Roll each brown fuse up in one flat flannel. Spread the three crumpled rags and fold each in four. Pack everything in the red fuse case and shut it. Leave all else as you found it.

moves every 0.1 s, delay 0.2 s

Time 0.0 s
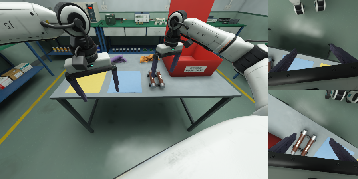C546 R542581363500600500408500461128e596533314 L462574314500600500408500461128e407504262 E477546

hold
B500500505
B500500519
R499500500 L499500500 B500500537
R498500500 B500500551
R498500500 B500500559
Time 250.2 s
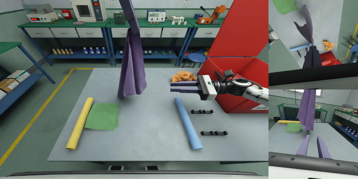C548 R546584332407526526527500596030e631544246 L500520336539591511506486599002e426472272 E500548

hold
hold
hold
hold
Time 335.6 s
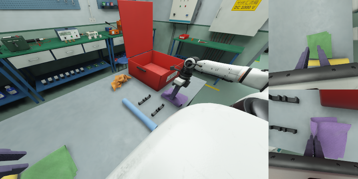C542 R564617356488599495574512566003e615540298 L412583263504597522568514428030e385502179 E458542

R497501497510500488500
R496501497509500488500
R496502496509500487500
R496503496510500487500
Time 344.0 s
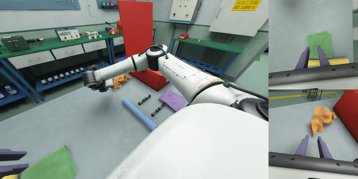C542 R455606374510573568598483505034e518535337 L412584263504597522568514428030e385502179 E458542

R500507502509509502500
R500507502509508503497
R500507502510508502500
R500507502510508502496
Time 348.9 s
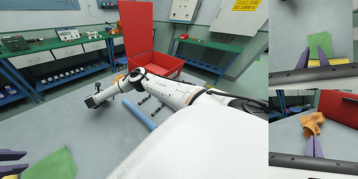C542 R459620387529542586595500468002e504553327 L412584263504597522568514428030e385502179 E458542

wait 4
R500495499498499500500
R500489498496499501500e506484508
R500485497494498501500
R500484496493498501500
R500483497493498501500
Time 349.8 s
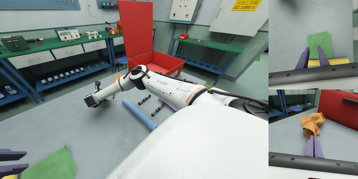C542 R459617386527546585595499470002e507547330 L412583263504597522568514428030e385502179 E458542

R499482496493497500500
R499482496492497500500
R500481496492497500500
R500481495493496500500
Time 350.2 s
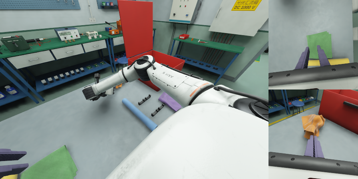C542 R459609384523555580597497474002e512540334 L412583263504597522568514428030e385502179 E458542

R499480495493495499500
R499480495493495498500
R499480495494494497500
R499479494494493497500
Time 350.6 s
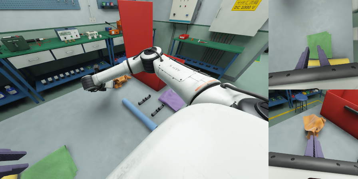C542 R458600382518564575598494481002e518533336 L412583263504597522568514428030e385502179 E458542

R499477494493493497500
R499477494493492496500
R498477493494491495500
R499476492494490495500
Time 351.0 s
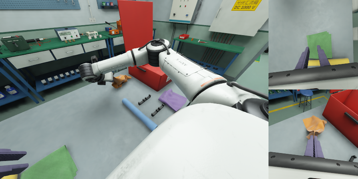C542 R458591380513570570599488493002e523526338 L412583263504597522568514428030e385502179 E458542

R498475492494490495500
R498475492494489495500
R498475492494489495500
R499474492495488494500
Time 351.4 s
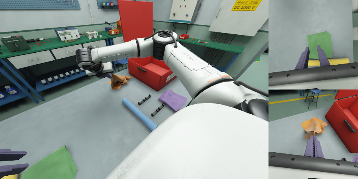C542 R457580376508576565598481510002e527520338 L412583263504597522568514428030e385502179 E458542

R498474491495488494500
R498475491495488494500
R498475491496487494500
R498476491496487494500e503484496
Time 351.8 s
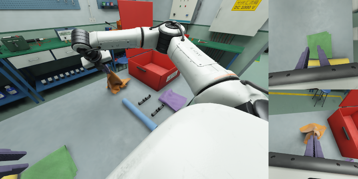C542 R456568372504580559592474529002e529514337 L412583263504597522568514428030e385502179 E458542

R498477490496487494500
R497477489497487494500
R497478490497487494500
R497478489497487493500
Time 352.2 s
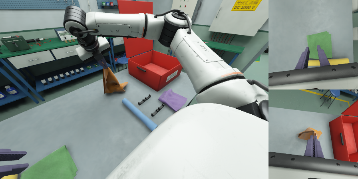C542 R455558368500584555582468549002e530508335 L412583263504597522568514428030e385502179 E458542

R497478488498487493500
R496477487498487494500
R496477487498487493500
R496477486498486493500
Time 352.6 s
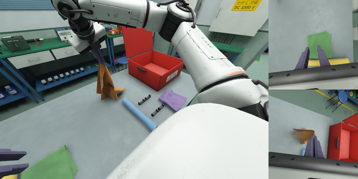C542 R454548363497586551566463565002e529504333 L412583263504597522568514428030e385502179 E458542

R496477485498486493500e496483490
R496477485498486493500e496480488
R495478484498486493500e495483488
R495480484498486493500e495484488
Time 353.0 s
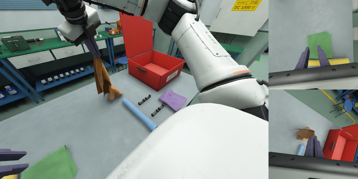C542 R452538357496588548547459578002e527497329 L412583263504597522568514428030e385502179 E458542

R495481484498486493500e495482487
R496482484498486493500e496482486
R495484485499486494500e496484486
R495487486499486494500e495488488
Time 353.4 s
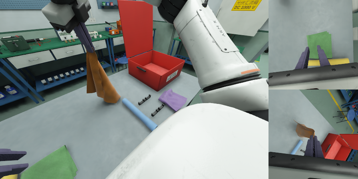C542 R450529349496590544524458588002e525489323 L412584263504597522568514428030e385502179 E458542

R496489486499487494500e495489489
R496491486499487494500e495489488
R495493486500486493500e494492490
R495494486500486493500e492495492
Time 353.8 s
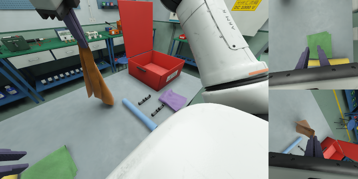C542 R448523343495591542502458591002e523484318 L412583263504597522568514428030e385502179 E458542

R495494485499487493500e493494491
R495494485499486494500e494492489
R495494486500486494500e495493489
R496495486500487494500e493496491
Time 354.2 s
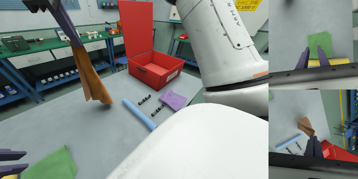C542 R446521336496592540478460589002e520481314 L412584263504597522568514428030e385502179 E458542

R496495486499487494500e494495491
R495496487499487494500e495493489
R495497487499488495500e494494490
R496497489500490495500
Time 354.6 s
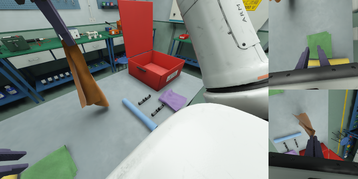C542 R444518330497592538457464583002e517478309 L412583263504597522568514428030e385502179 E458542

R497497490500491496500
R497497491500492496500
R498497494500493497500e497497494
R499499496e499497496
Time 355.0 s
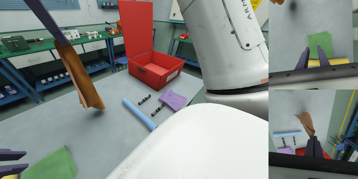C542 R442517325497593538442468575002e515477306 L412583263504597522568514428030e385502179 E458542

Re500499499
hold
hold
hold
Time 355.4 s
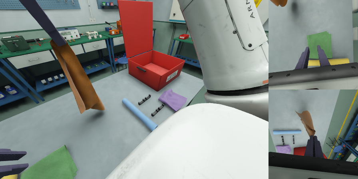C542 R442516324498593538438469572002e515477305 L412583263504597522568514428030e385502179 E458542

hold
E501500
E515501
E544503
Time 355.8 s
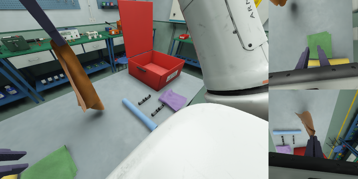C542 R442516324498593538438469572002e515477305 L412583263504597522568514428030e385502179 E458542

E578505
E605507
E618508
E612508
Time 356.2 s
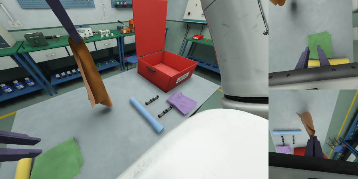C543 R463516334506593537455469584002e531476300 L422583280509597521551514415030e377502204 E470543

E590507
E556504
hold
hold
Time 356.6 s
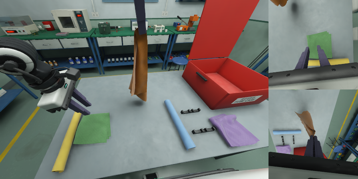C545 R514515338522593531497469595002e559476278 L453582309517597515508514401030e379501260 E497545

hold
hold
hold
hold
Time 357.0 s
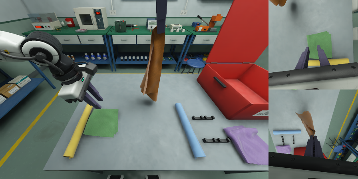C545 R520515337523593530502469595002e562476275 L458582311518597514502514401030e381501267 E500545

hold
hold
hold
hold
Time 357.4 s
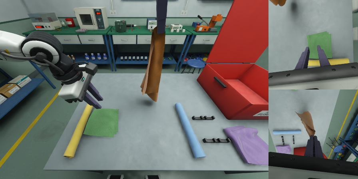C545 R521515337523593530502469595002e562476275 L458582311518597514502514401030e381501267 E500545

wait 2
L501500501
L505498503501499496500
L510497505502498492500
L513496507502498489500
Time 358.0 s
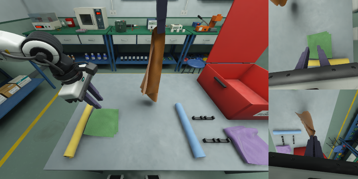C545 R521515337523593530502469595002e562476275 L458582312518597514502514401030e381502267 E500545

L515495509503498487500
L517495510503497486500e491510494
L518495510503497485500e492510495
L518495510502497484500e491513495
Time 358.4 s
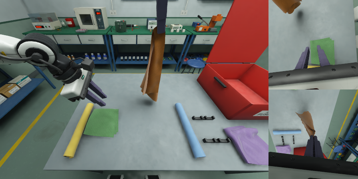C545 R521515337523593530502469595002e562476275 L464580315534592518508517402030e377506265 E500545

R500500501499500500500 L518495509502496484500
L519494509503496484500
L519494507503496485500
L519496505503496486500
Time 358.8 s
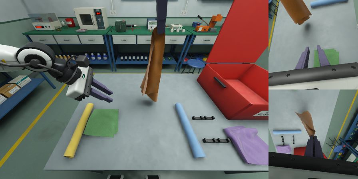C545 R521515337523593529503470595002e562476275 L472578319554581524518517403030e374512263 E500545

L519497503502495486500
L518497501502494487500
L518497500503494487500
L518497498503494488500
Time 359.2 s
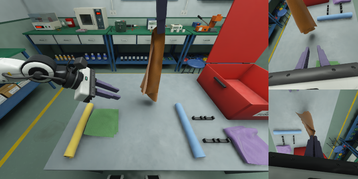C545 R521515337523593529503470595002e562476275 L481576321568567531528515405030e372516263 E500545

L518498497502493488500e498515503
L520498496502493488500e497532505
L520498496502493488500
L519497497502492488500
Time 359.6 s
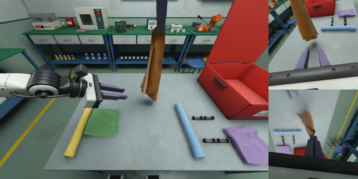C545 R521515337523593529503470595002e562476275 L489575320575553540540512409030e372523264 E500545

L519496497503491487500
L517496497502491488500
L515497497501493490500e509546501
L514498497502495492503e512555495
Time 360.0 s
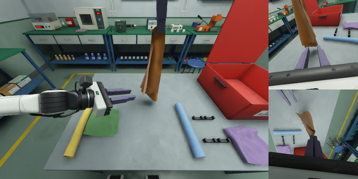C545 R521515337523593529503470595002e562476275 L498574318578537550552507415030e373543267 E500545

L513499497501495493500e516563489
L509499498500495493500e518560483
L503500500e511537486
Le504513493
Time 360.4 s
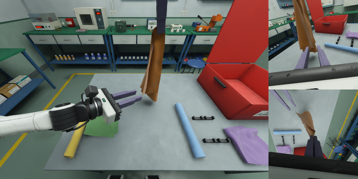C545 R521515337523593529503470595002e562476275 L504573317577528557559501419031e379568263 E500545

hold
hold
hold
hold
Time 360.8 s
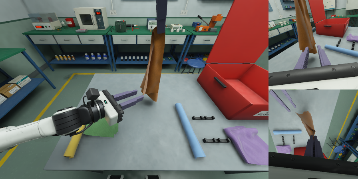C545 R521515337523593529503470595002e562476275 L504573317577526558561500420033e380571261 E500545

hold
L503501502
L506502505
L508503507e511511504
L509503508e513514504
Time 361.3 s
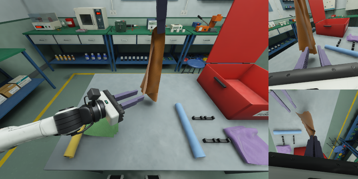C545 R521515337523593529503470595002e562476275 L505574318577526558560500420033e382572262 E500545

L510504508e513512505
L509504509e513510505
L508503508e512510503
L507503507e511510502
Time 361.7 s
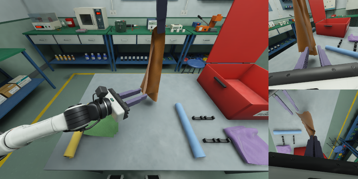C545 R521515337523593529503470595002e562476275 L509575322577526558560500420033e387577264 E500545

L506502505e509508501
L504501503e507507500
Le504504499
hold
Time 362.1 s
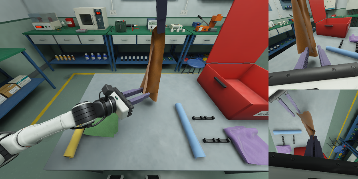C545 R521515337523593529503470595002e562476275 L512576324577526558560500420033e391581265 E500545

hold
L500500500500499500491
hold
hold
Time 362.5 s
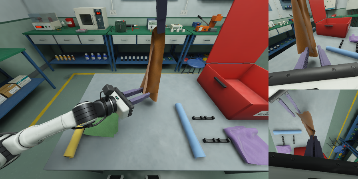C545 R521515337523593529503470595002e562476275 L512576324577526559561500421033e392582264 E500545

hold
hold
hold
L500500501500500500492
hold
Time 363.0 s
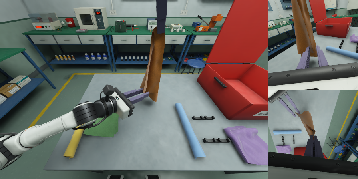C545 R521515337523593529503470595002e562476275 L512576324576526559561500421024e392582264 E500545

L500500500
L500500500500500500493
hold
L500500500
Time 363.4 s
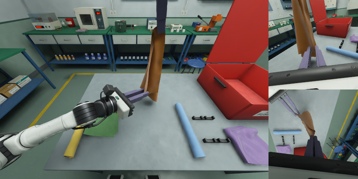C545 R521515337523593529503470595002e562476275 L512576324576526559561500421008e392582264 E500545

hold
L500500500500500500495
hold
hold
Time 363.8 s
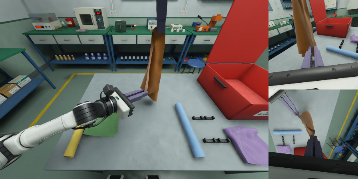C545 R521515337523593529503470595002e562476275 L512576324576526559561500421002e392582264 E500545

hold
hold
hold
hold
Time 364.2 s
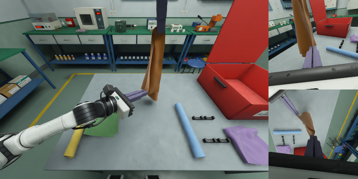C545 R521515337523593529503470595002e562476275 L512576324576526559561500421002e392582264 E500545

hold
hold
R503501499 L498498500500503502500
R506501499500499501500 L495496502500506505500
R508501499499499502500 L494495503499508507500
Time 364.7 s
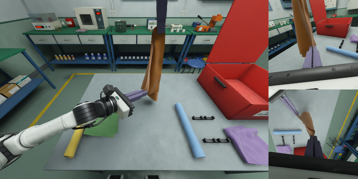C545 R521515337523593529502470595002e562476275 L512576324577526558561500421002e391580265 E500545

R509502499 L494495503498508507500
R510502498499500501500 L493494503498509507500
R510502498499500502500 L492493504498509508500
R511502499499499502500 L492493504497510509500e492461513
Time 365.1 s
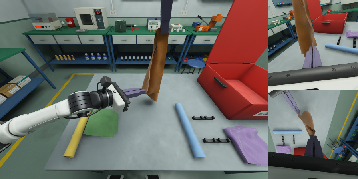C545 R524516337521594528502471596002e568476274 L509574326580535549551504414002e385566271 E500545

R511502499498499502500 L492493504497510509500e496465512
R511502498 L492492504497509508500e497472509
R511502498499500502500 L491492503497509508500e502479509
R511502498499499502500 L491491502497509509500
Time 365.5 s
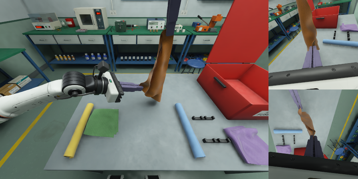C545 R529517336518595527503473596002e573477274 L505571328581547536538507408002e383552276 E500545

R511503498498499502500 L492491501497508509500
R511503498498500502500 L492491501497507508500
R510503497498500502500 L492491501498506508500
R509502496498499502500 L491490500499505508500
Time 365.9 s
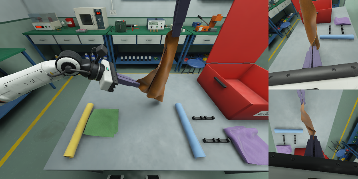C545 R534518335515596525503474597002e579478273 L501567329578558524525507403002e385545280 E500545

R509502496498499502500 L491489499499504508500
R510503496498499502500 L491487498499504508500
R510503495498500502500 L490486497499504508500
R510503494498500502500 L489485497500504509500
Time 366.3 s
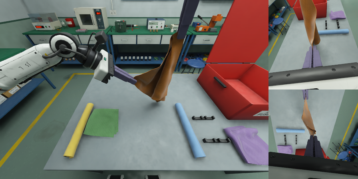C545 R538519334512597523502477597002e585480272 L498562329571568517517507402002e387539283 E500545

R509503493497499502500 L489485496500504509500
R509503493497499502500 L490485495499503508500
R509504493497500502500 L491485495499503508500
R508504492497500502500 L491485495499503508500
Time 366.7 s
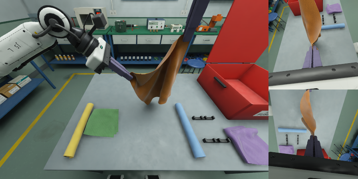C545 R542521331508598519502480598002e590482271 L493555327563576513510509401002e390532285 E500545

R507504492497499502500e510501494 L492486495499503508500
R506505492497499502500 L493488494499502507500
R505505491497499502500 L494490494499501507500
R504506491497500502500 L495491494499501507500
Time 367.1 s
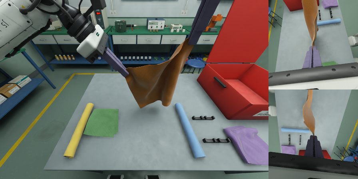C545 R546523327505599515502484599002e594483269 L489549325554584509505508400002e393525287 E500545

R504506490497500502500 L496491493498501507500
R504507489497500503500 L496492491498501507500
R503509488497499503500 L496492490498501507500
R503510487497499502500 L496492490498501507500
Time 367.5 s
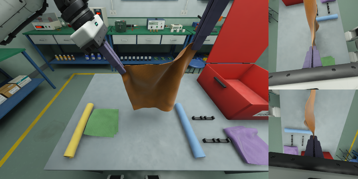C545 R548525323502599511502489599002e599485267 L487545322545589507503506400002e397519289 E500545

R503510487497500502500 L497493489498501507500
R503511487496500502500 L497493488498501506500
R502511486496500502500 L498494488498501506500
R502511486497499502500 L497494489499501506500
